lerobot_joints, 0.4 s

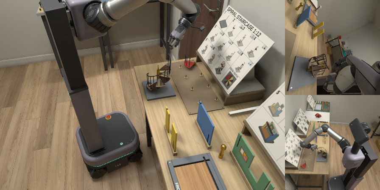R joints 132 33 15 88 138 101 -18, 386 -294 227, -26 15 -95, -86 -48 16, 12, tips 14 22 90, 14 57 92, 5 36 62, -9 34 55. Torso joints 832. Base. Camera -174 -1185 856, 29 69 -67, 90 -43 -5
{"j1.pos": 131.7, "j2.pos": 33.0, "j3.pos": 15.4, "j4.pos": 88.0, "j5.pos": 138.0, "j6.pos": 101.1, "j7.pos": -18.4, "grip.pos": 15, "thumb_x.pos": 13.8, "thumb_y.pos": 22.2, "thumb_z.pos": 90.2, "index_x.pos": 14.3, "index_y.pos": 57.2, "index_z.pos": 91.7, "middle_x.pos": 5.1, "middle_y.pos": 36.4, "middle_z.pos": 62.1, "ring_x.pos": -8.9, "ring_y.pos": 33.9, "ring_z.pos": 55.1, "t1.pos": 831.8, "forward.pos": 0.0, "left.pos": 0.0, "turn_left.pos": 0.0}

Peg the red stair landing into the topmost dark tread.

{"j1.pos": 128.2, "j2.pos": 26.4, "j3.pos": 21.4, "j4.pos": 87.7, "j5.pos": 123.4, "j6.pos": 100.7, "j7.pos": -39.8, "grip.pos": 15, "thumb_x.pos": 13.9, "thumb_y.pos": 21.4, "thumb_z.pos": 90.3, "index_x.pos": 13.8, "index_y.pos": 56.4, "index_z.pos": 91.5, "middle_x.pos": 5.1, "middle_y.pos": 36.5, "middle_z.pos": 62.3, "ring_x.pos": -8.9, "ring_y.pos": 33.8, "ring_z.pos": 55.2, "t1.pos": 831.8, "forward.pos": -0.1, "left.pos": 0.0, "turn_left.pos": 0.0}
